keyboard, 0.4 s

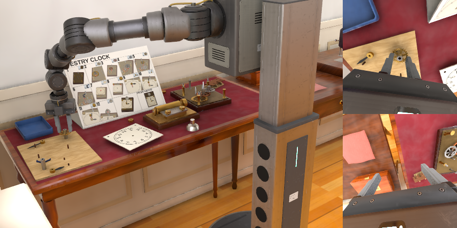R 382 510 1990, 0 100 0, -84 0 -54, 110. L -461 686 1504, 1 100 0, 100 -1 4, 33. Base. Camera 738, -2 39 92, 100 5 0

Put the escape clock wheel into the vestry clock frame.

L> f3 w1 x33
